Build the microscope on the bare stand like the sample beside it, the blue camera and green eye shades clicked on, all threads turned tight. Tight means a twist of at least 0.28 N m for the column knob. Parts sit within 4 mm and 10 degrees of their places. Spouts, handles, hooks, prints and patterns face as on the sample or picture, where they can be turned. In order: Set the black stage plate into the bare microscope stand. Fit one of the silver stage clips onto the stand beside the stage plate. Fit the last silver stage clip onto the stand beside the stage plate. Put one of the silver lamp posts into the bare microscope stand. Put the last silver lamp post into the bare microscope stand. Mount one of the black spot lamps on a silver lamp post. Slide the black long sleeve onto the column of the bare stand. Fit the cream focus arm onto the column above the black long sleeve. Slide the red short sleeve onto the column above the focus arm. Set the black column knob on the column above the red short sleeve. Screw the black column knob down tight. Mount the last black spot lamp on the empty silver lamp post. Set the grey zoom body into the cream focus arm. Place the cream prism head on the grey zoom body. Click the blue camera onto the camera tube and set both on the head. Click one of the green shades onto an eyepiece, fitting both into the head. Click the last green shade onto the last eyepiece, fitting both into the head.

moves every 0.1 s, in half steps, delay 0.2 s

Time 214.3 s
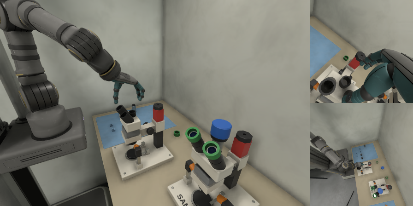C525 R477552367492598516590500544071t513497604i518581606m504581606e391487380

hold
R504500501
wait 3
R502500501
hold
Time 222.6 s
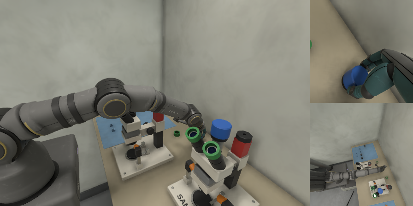C525 R552618392500600500574500567036t513514605i518564605m503562605e472538338

hold
R498498499
hold
R498496499
R498496499
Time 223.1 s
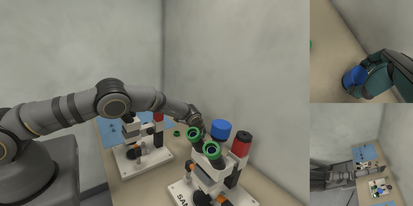C525 R552618392500600500574500567036t513514604i519563605m503562605e472538338

hold
hold
hold
R500480500
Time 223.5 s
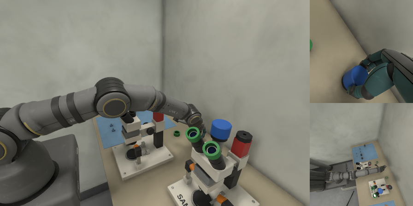C525 R552618392500600500574500567036t513514604i519563605m503562605e472538338

R500460500
R495430504
R484412511500498500500
R458414536500496500500
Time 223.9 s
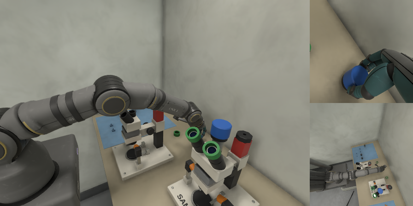C525 R552611392500600500574500567036t513514604i519563605m503562605e471535338

R429430564500494500500
R405456586500492500500
R395474596500490500500
R390484600500490500500
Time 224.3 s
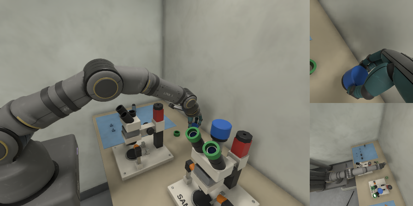C525 R543601400500600500572500569036t513514604i519563605m503562605e466523341

R390488600500490500500
R389490601500490500500
R390490600499490502500
R390490600499490502500
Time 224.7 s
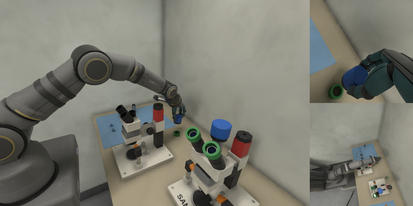C525 R525599416500600500568500573036t513514604i519563605m503562605e457517348

R390490600499490502500
R390490600500490500500
R390490600500490500500
R390490600502490501500
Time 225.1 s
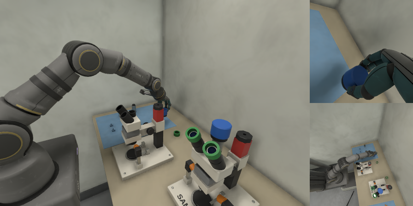C525 R505598435500600499564501577036t513514604i519563605m503562605e448515357

R390490600502490501500
R390490600500492500500
R390490600501492498500
R390490600501490498500
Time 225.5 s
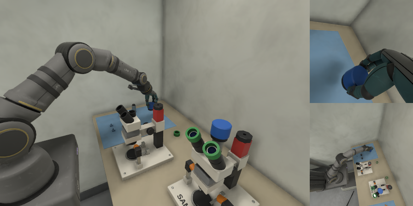C525 R490596449499600500560501580036t513514604i519563605m503562605e439517366

R391492598503490500500
R395498596502490501500
R404510588500492500500
R430524563500494500500
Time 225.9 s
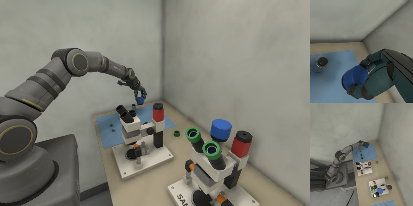C525 R472595465500600500556500583036t513514604i519563605m503562605e430523373

R460534533
R486528512
hold
hold
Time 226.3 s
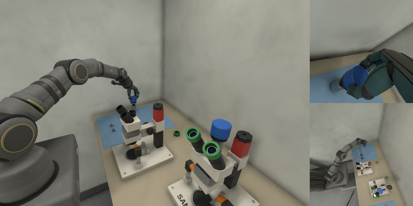C525 R463600473500600500554500584036t513514604i519563605m503562605e427531378

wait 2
R501500498
R502502497502500501500
R502506497
R502510497
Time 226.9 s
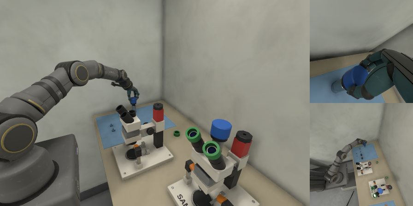C525 R463601473500600500554500584036t513514604i519563605m503562605e427532378

R501512498t503525494i498482496m502490498
R501514498
R501512498
R501512498
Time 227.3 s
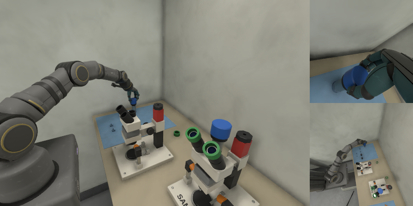C525 R463603473500600501554500584036t513514604i518563606m504562605e427533378

R501510498
hold
hold
hold
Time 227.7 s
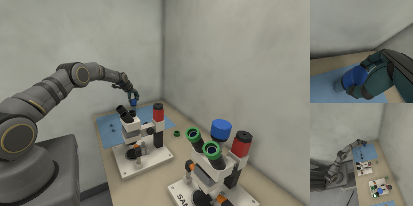C525 R463604473500600501554499584036t514513605i518563606m504562606e427534378

R500508497t502532490i499479494m500489497
R500512497t503533489i499478493m500489496
R500514497499500502500t503534489
R500516497
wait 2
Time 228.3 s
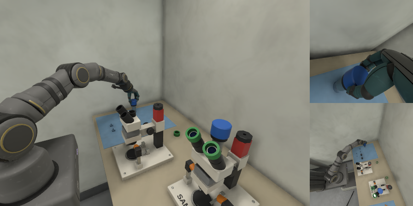C525 R463604473500600501554499584036t513514604i518563605m504562605e428534378

hold
hold
R500518497t503536487i499476493m501488497
R500522497t503537486i499476492
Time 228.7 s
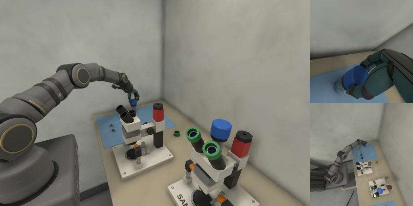C525 R463605473500600501554499584035t513514604i517563605m504562605e428534379

R501526496
R501528496t503536487m501487496
R501528496
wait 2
R501512496
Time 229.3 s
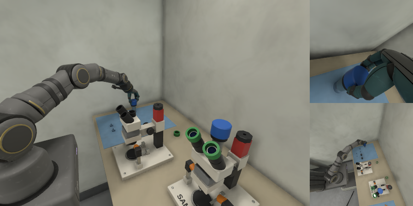C525 R463605474500600502554499584035t513514604i517562605m504562605e428535379

R501494496
R500474497
R501452496499502502500
R501422496502508501500t503535488i500477493m500487496
R502402487500514500500
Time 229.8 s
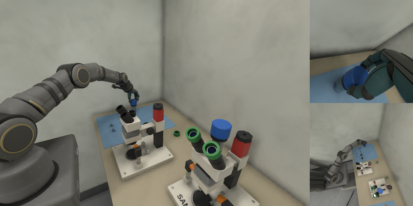C525 R463603473499600500554500584036t513514604i517562605m504562605e428533378

R507396460500522500500t503533489i500478493m500488496
R510398427500528500500
R515410396500534500500t503532490i499479494
R517420378500536500500
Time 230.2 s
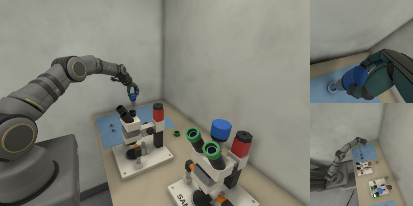C525 R464587469499600501562500578036t513514604i518562605m503561605e424522374

R520430370498536499500t503531490
R520436367498534499500t503531491m500489497
R521438366498534499500
R521438366500534500500
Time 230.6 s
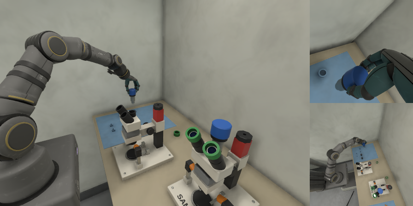C525 R466577452499600501574500567036t513514604i517562605m503561605e417504362

R521438366500534500500
R520438367500536500500t502531491i500480495
R520438367497536500500
R520438367497536500500
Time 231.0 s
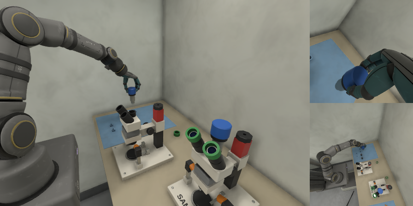C525 R470566429500600502587499550036t513513604i517562605m503561605e413493347

R521438366497534500500t502529492
R521438366498534499500i499481495m501490497
R523438367498534499500t502528492
R523438367498534499500i499482495
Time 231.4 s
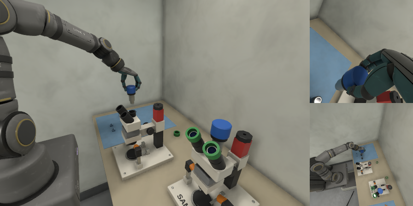C525 R473556408500600501595499532036t513513604i518562605m503561605e415487328

R521438368500534500500
R521440368498536499500t502530492i499481495
R520448370498536499500
R520462380498536499500e501520413
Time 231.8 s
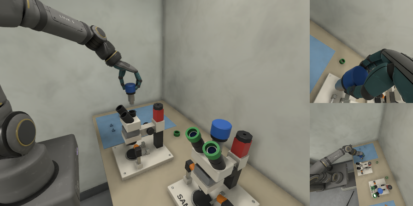C525 R476548389501600502599499517036t513513604i518562605m503561605e418487309

R515488414498528499500
R510512450500520500500
R504520481
hold
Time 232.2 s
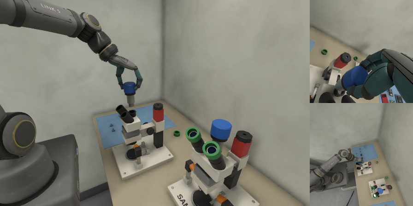C525 R479543371502600502600499498036t513513605i518562606m503561605e418490298

hold
hold
hold
hold
